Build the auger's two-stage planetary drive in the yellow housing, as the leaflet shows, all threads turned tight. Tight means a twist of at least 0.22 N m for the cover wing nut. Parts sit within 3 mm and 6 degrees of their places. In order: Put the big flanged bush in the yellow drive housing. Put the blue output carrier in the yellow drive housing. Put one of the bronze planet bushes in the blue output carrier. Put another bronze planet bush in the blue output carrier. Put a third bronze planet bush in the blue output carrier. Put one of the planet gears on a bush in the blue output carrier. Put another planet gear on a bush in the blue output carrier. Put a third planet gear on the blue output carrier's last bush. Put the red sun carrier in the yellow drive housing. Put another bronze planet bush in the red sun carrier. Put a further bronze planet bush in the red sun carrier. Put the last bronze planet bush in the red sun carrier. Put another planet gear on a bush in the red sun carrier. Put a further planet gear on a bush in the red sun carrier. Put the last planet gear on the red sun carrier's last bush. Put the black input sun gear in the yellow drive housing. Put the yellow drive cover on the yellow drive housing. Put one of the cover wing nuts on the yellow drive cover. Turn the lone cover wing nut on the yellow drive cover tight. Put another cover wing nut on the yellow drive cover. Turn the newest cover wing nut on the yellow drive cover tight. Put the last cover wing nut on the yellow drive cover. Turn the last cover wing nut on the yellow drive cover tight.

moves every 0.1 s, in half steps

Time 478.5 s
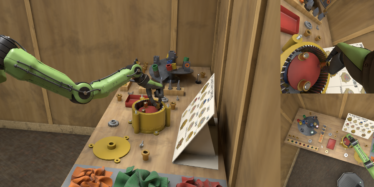C526 R520662557524593471577500564006t515532624i516561626m507545563r490543556e435622507

R500510498
R500510498
R498510500
R498510498
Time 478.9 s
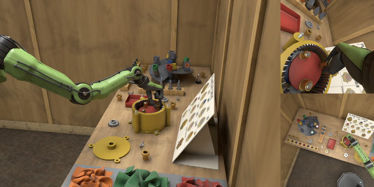C526 R520664557524593471577500564006t515532624i516561626m507545563r490543556e435622507

R500510498500498500500
R500510498t502509498
R498510500
R498508500
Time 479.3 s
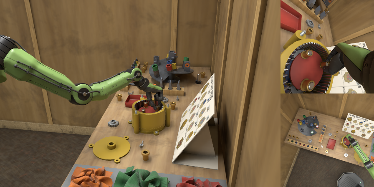C526 R520666557524593471576500565007t516531624i516561626m507545563r490543556e435623506

R500502500
hold
hold
hold
